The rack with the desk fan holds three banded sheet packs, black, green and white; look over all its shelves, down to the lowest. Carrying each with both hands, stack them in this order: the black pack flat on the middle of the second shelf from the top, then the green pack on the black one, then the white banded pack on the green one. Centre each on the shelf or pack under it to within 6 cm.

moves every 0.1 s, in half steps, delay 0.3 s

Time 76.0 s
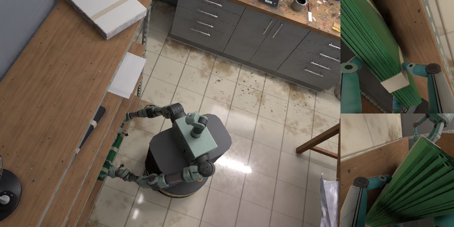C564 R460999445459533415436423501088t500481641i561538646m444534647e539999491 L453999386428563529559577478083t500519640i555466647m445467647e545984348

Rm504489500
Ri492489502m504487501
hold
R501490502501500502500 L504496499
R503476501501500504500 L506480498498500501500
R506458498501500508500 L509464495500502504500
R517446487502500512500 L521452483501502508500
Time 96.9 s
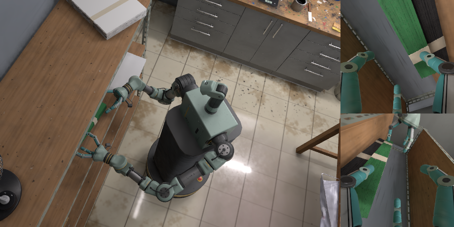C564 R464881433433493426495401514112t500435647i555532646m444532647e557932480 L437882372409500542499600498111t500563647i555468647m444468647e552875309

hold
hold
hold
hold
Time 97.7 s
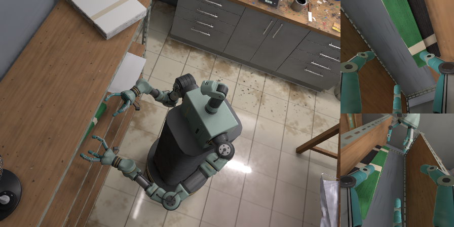C564 R473880428433493426495401515112t500436647i555532646m444532647e562933478 L446881368409500542499600498111t500563647i555468647m444468647e556873302

R545460393484446508500 L503496501
R557448386481438512500 L504496500498500501500
R571432388477432519500
R582422394474430523500 L504496500
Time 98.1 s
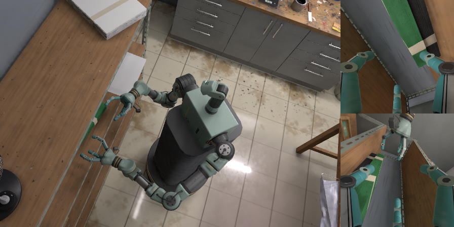C564 R476877417448487416494402519112t500436647i555532646m444532647e556933474 L446881368409500542499600498111t500563647i555468647m444468647e556873302

R590412406470428528500
R599406417470426533500
R602404438465426537500 L505496502
R606402453464426539500
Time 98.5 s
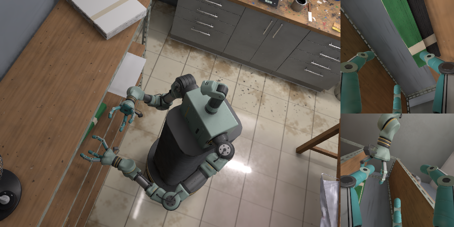C564 R488866399482473405494404529112t500436647i555532646m444532647e545931467 L446881368409500542499600497111t500563647i555468647m444468647e556873302

R605404471460426541500e421464410
R604406486459428543500e423456403
R598412504456430542500 L504494500
R594416516454432543500
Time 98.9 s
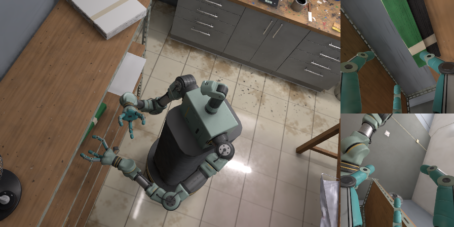C564 R505851389527457414498410544112t500436647i555532646m444532647e532927455 L446881368409500542499600497111t500563647i555468647m444468647e556873302

R584422530452434542500 L505494502
R578428541450434543500 L503496503497502499500
R567434554447434541500e445426405 L504496505
R558438562447436540500e450420403
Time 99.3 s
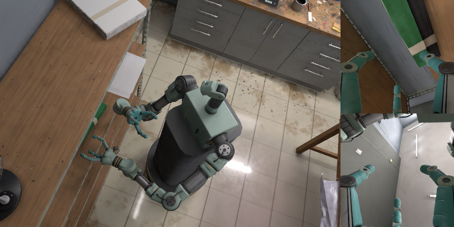C564 R521837389566451443497423564112t500436647i555532646m444532647e521919440 L446880368409500542499600497111t500563647i555468647m444468647e556873302

R545444568444436538500e456416406 L506496504
R535448575444436538500e459408409 L506494504
R522452579443436537500e462402412 L506494504
R510452584443436537500e467394414 L506494504498498501500
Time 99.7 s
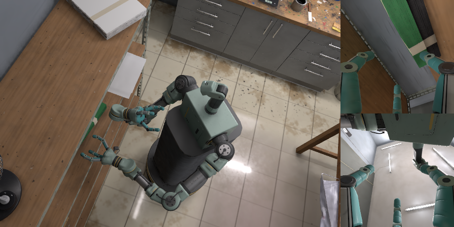C564 R532827398590459485487442580112t500436647i555532646m444532647e513907426 L446880369410501543500600496111t500563647i555468647m444468647e556871302

R497454589443438535500e471388419 L507494506
R489452596441440535500 L508494510
R482450612437448537500 L509492514496500500500
R481448625434456540500 L511490517
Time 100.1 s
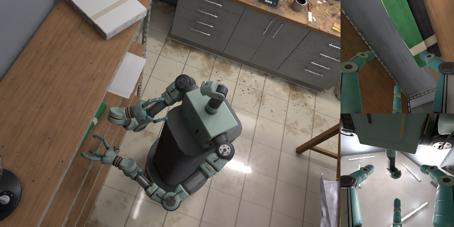C564 R536821412594481527467463587112t500436647i555532646m444532647e507891412 L447880369409501542500600496111t500563647i555468647m444468647e556871301

R485454630436466539500 L511488517494500500500
R492460625441474535500e464364490 L512492519
R499470603453480529500e472388500 L510492515496500500500
R501478577465486522500e482416503 L509494512
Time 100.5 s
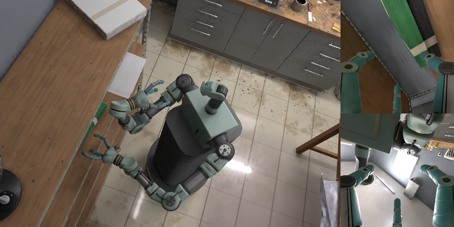C564 R533814430584514553449484585112t500436647i555532646m444532647e501869405 L448879370409502542500600494111t500563647i555468647m444468647e555868301

R503488546
R503492525489496506500
R502496510
hold
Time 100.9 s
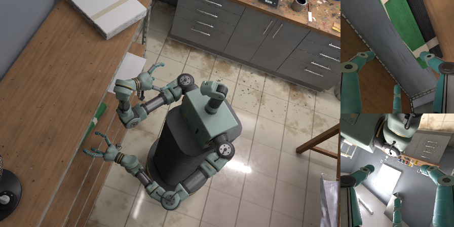C564 R532810446574541554442497581112t500436647i555532646m444532647e496854406 L449878373409503542500600492111t500563647i555468647m444468647e555867301

hold
hold
hold
hold
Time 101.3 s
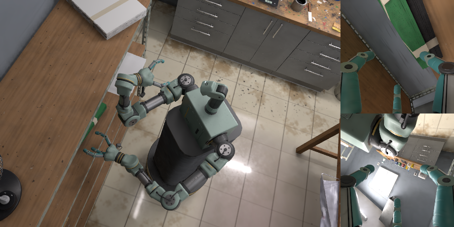C564 R531810448572543554441498581112t500436647i555532646m444532647e496853406 L449878373409503542500600492111t500563647i555468647m444468647e555867301

R505498502
hold
R504498505
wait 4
Rt500492500i507504500m493504500
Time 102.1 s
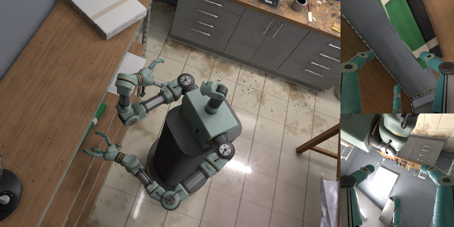C564 R531810448572543554441498581112t500436647i555532646m444532647e496853407 L449878373409503542500600492111t500563647i555468647m444468647e555867301

Rt500483500i514508500m486508500
Rt500477496i521512496m480512496
Rt500476491i523513490m477513490
Rt500476485i524514485m476514485
Rt500477484i521512485m479512485
Rm486508489
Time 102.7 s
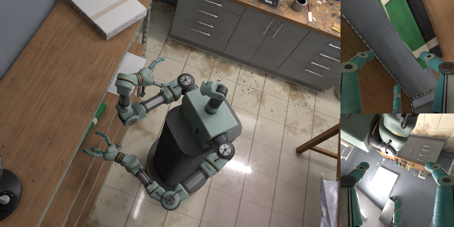C564 R531810448572543554441498581142t500417645i571541645m429541645e496853407 L449878373409503542500600492111t500563647i555468647m444468647e555867301

hold
hold
Rt500500499
R504496500 L503494503
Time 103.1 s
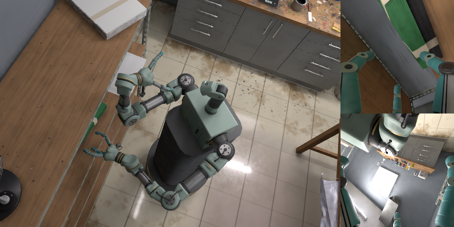C564 R531810448572543554441498581142t500392628i594554630m406554630e496853407 L449878373409503542500600492111t500563647i555468647m444468647e555867301

R504484500e504490494 L503482503e497482503
R504468500e504474494 L503466503e497466503
R503450503e504454494 L503446501e496448501
R503436503e501440497 L504434500e496438501
R503432503e501438497 L504432500e498438501
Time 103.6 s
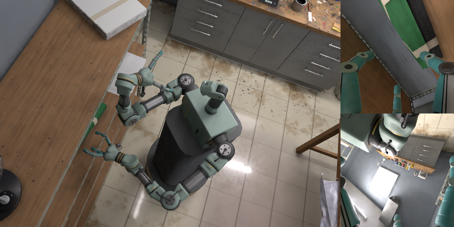C564 R531809448572543554441498581142t500391627i595555629m405555629e496851406 L449877373409503542500600492111t500563647i555468647m444468647e554864301

R503432503e501436497 L503430501e498438501
R503440501e503446497 L503440501e499446503
R503442501e503448497 L503440501e499446503
R503442501e503446497 L503440501e499446503
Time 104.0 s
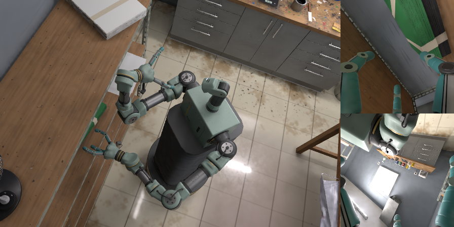C564 R531799448572543554441498581142t500391627i595555629m405555629e496841407 L450868373409503542500600492111t500563647i555468647m444468647e554854301

R505442502e503446497 L503440501e499446503
R505444502e504448494 L503442501e499448503
R505444502e502450495 L503444501e499450503
R503452503e504456494 L503452501e500456504
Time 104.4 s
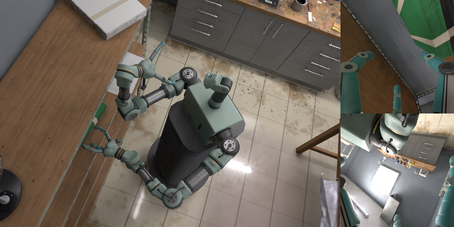C564 R531790448572543554441498581142t500391627i595555629m405555629e496831407 L449858373409503542500600492111t500563647i555468647m444468647e554845301

R503464501e505470496 L503464501e500468506
L503480501e501482504
Le500496504
hold
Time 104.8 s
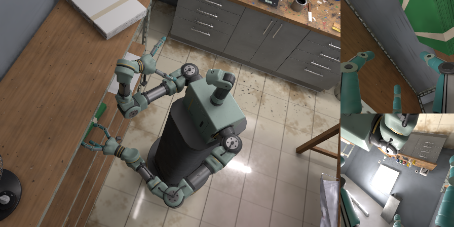C564 R532782448572543554441498581142t500391627i595555629m405555629e496824406 L449850373409503542500600492111t500563647i555468647m444468647e554837301

hold
hold
hold
hold
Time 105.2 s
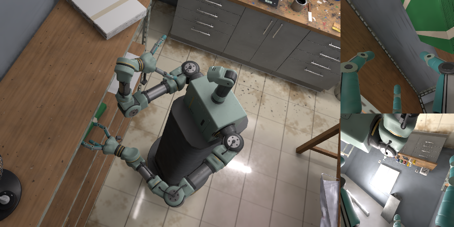C564 R531781448572543554441498581142t500391627i595555629m405555629e496823406 L449849373409503542500600492111t500563647i555468647m444468647e554836301

R501494515494496500500 L505492519499508498500
R499492526487494501500 L507490540500520494500
R494488547477488502500 L511486573500534489500
R490486564468484501500 L518482598499548487500
R486484580458478503500 L533478620499562481500
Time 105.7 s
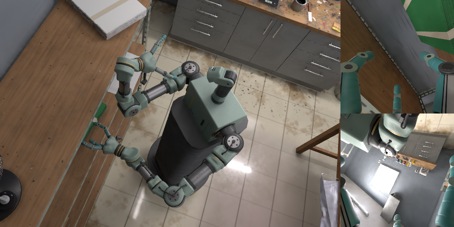C564 R531780449572545554440500580142t500391627i595555629m405555629e496822407 L450849375411504545501600492111t500563647i555468647m444468647e554835302

R484486594451472506500 L548474632498572477500
R482490605445468508500 L568470633496580472500
R477496614445462512500 L582466625494582468500
R468506625445458519500 L593462610492580467500
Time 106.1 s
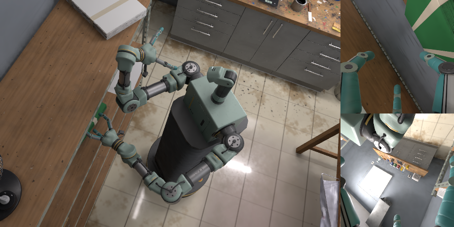C564 R529779460565557550432515572142t500391627i595555629m405555629e493811410 L454846393429512569507599490111t500563647i555468647m444468647e549828306

R458516636447456529500 L598458593490574468500e462428557
R447524642452458537500 L590462573487562471500e471438552
R439530643459460545500 L579466556486548475500e474442549
R434534641466466551500 L561474543486534480500e481450541
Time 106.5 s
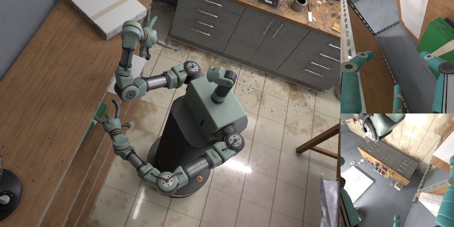C564 R523780479549576542417527549142t500391627i595555629m405555629e492793418 L468842412468524591518597481111t500563647i555468647m444468647e542817314

R429534638473472557500 L547478534488522485500
R426534633476478561500 L531484527490512491500
R427532628479484564500e502448613 L524488523492506497500
R433528622481488563500e509450603 L516492520494502500500
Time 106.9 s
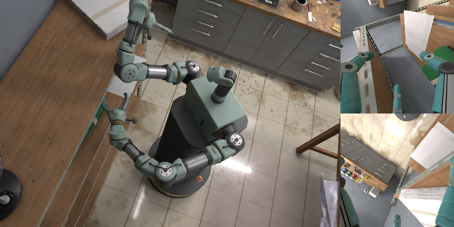C564 R512786502520593530405512528142t500391627i595555629m405555629e490779435 L479838420492534594524592469111t500563647i555468647m444468647e539808320

R436522614483492562500e514456598 L512492519494498502500
R445518602485496561500e517464594 L511492517494498502500
R452514593485498557500e517470585 L510492515494498502500
R463510576489500549500e515480573 L509492514
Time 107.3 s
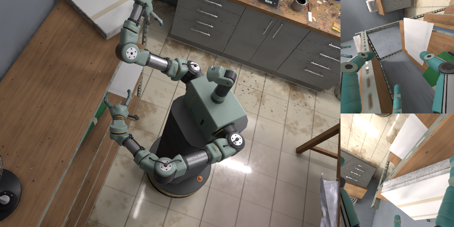C564 R499791521486597519404482520142t500391627i595555629m405555629e492770453 L482837424494537593524590465111t500563647i555468647m444468647e538803323

R471506560491500538500 L508494510496498501500
R484502536495500526500
hold
hold
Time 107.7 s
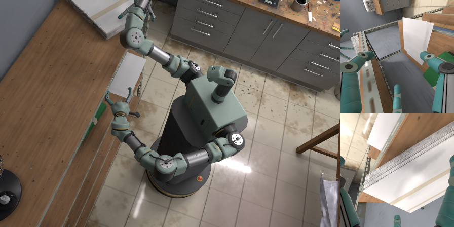C564 R492794535460591512412458521142t500391627i595555629m405555629e495765466 L483836426493540591524590463111t500563647i555468647m444468647e538801324

hold
hold
hold
hold
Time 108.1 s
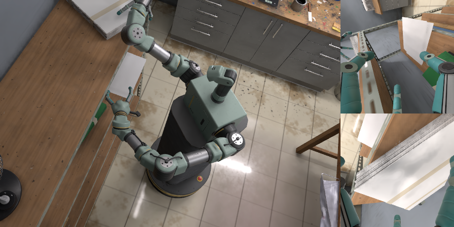C564 R490794537454588511414453522142t500391627i595555629m405555629e496765468 L483836426492540591524589462111t500563647i555468647m444468647e538800324

hold
hold
hold
hold
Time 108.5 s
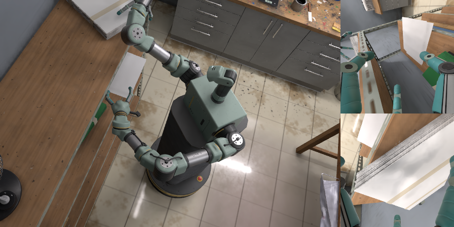C564 R490794537454588511415453522142t500391627i595555629m405555629e496765469 L483836426492540591524589462111t500563647i555468647m444468647e538800324

R491506493501504502500
R477518490501508504500e474540482
R468534489502512506500e467552474
R464544490502512506500
R474550493
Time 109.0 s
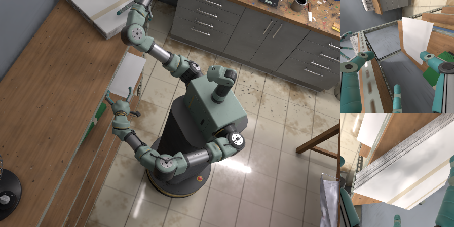C564 R489795536454588512415452523142t500391627i595555629m405555629e495767468 L483836426492540591524590462111t500563647i555468647m444468647e538800324

R486552492
R500552494
R507550489
R510544477
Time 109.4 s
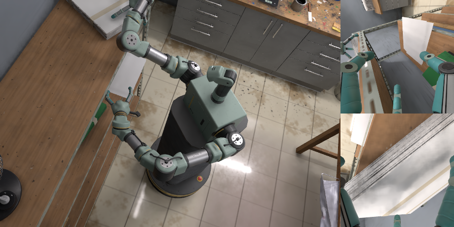C564 R483803535453587516418450527142t500391627i595555629m405555629e490775465 L483836426492540591524589462111t500563647i555468647m444468647e538800324

R512538463i499496502 L503498501
R512528453500502494500i499495503m502495503
R515522443i499492504m502491505
R517520438i500490504m503489506
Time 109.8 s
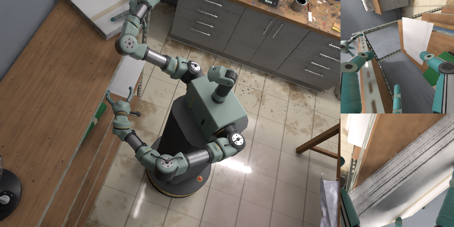C564 R484808533449585516420447527142t500391627i595563626m403562624e488779462 L484836427492540591524590462111t500563647i555468647m444468647e538800324

R517518433498500490500i502487504m504488507
R519518433498500488500i503486504m504487508
R519520433i504485504m506488509
R519520433i505484503m507487509
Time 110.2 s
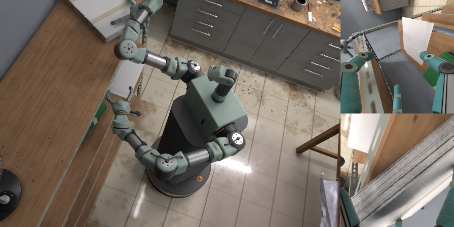C564 R485808525449584518421446528142t500391627i591565627m402561624e488779454 L483836427492540591524589462111t500563647i555468647m444468647e538800324

R519520431498498488500i506483503m508485510
R519520431498498488500i506481503m509484511
R518522429498498488500i507481503m509483511
R519522431i507481502m509483510
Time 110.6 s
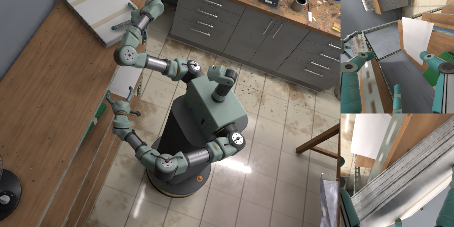C564 R487808516449584519421446530142t500391627i591564628m401560624e489779445 L483836427492540591524589462111t500563647i555468647m444468647e538800324

R519524431i508481502m510482511
R517524432497496486500i508480501
R516526430497496486500
R515526428497496486500i507480501m509482509
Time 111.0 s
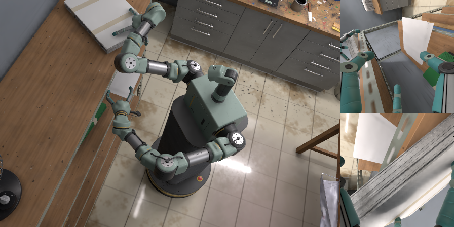C564 R489807507449584520422445531142t500391627i592561628m403558626e490779436 L483836427492540591524589462111t500563647i555468647m444468647e538800324

R517526427497496486500i508480501
R517528427497496486500i509480500
R517528427i509479500
R517528427497496486500i509479500m508483509
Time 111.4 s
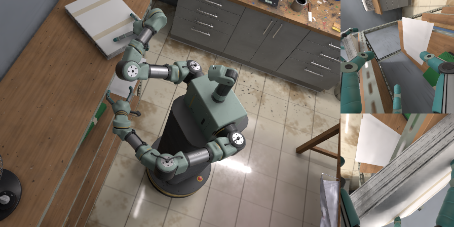C564 R491807498449583520423445532142t500391627i593558629m403557627e493781426 L484836427492540591524589462111t500563647i555468647m444468647e538800324

R515528428i509478500m508482509
R518528429i509478499
R518530429i509478499
R520530428496492484500i509479499
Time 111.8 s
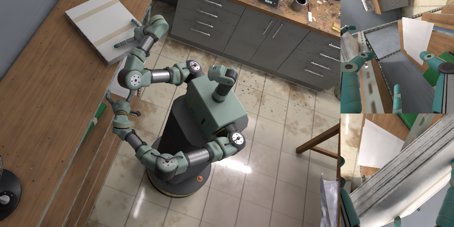C564 R492807489449583521423444533142t500391627i595557628m404556627e496783417 L483836427492540591524589462111t500563647i555468647m444468647e538800324

R521530432496488484500
R521530447498484484500
R517528466499480485500m508481509
R513524489499478485500
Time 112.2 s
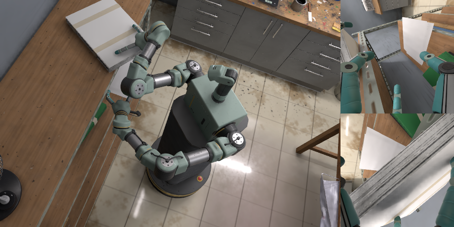C564 R494807480448583521423445533142t500391627i596555628m404556627e501785408 L483836427492540591524589462111t500563647i555468647m444468647e538800324

R510514503499476485500
R508496505
R510478503i504481501
R517462500m510488508
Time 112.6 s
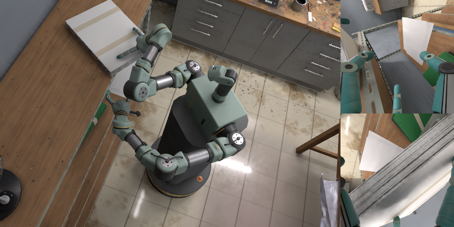C564 R495807478448583518421445527142t500391627i599553627m402553628e503782406 L483836427492540591524589462111t500563647i555468647m444468647e538800324

R528450494i500488502m510493507 L504498500
R535448491498494494500i499495502m507497505 L506496498501500502500
R535450491i497506501m503501502
R526464495i496514500m495511495
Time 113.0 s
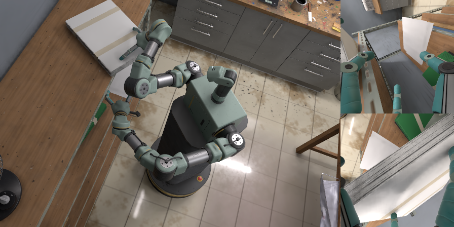C564 R496802478451586515417449524142t500391627i602537628m408542634e506775408 L483836427492540591524589462111t500563647i555468647m444468647e538800324

Ri495515500m493513493
Ri497511499m494511493
R503496501i497507499m497506496
hold
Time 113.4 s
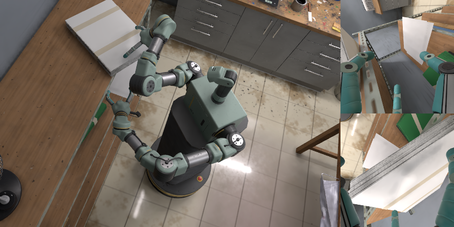C564 R501796476452587514416450523142t500391627i598548629m408549633e510769407 L483836426492540591523590463111t500563647i555468647m444468647e538800324

L504498500
hold
Ri502501498
hold
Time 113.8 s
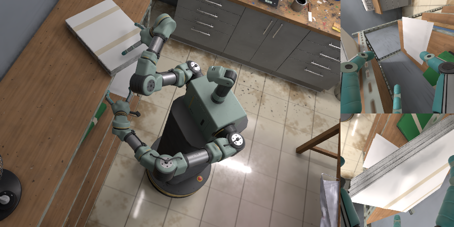C564 R500796477452587514416450523142t500391627i593554630m404555629e510769407 L483836426492540591524590463111t500563647i555468647m444468647e538800324

R505498496
hold
hold
hold
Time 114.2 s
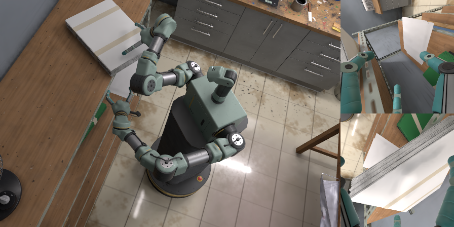C564 R501796477452587514416450523142t500391627i594554630m404555629e510769407 L483836427492540591524590463111t500563647i555468647m444468647e538800324

hold
R504494509501496497500
R503490520503490497500
R502486533506482493500
R502484544507478491500
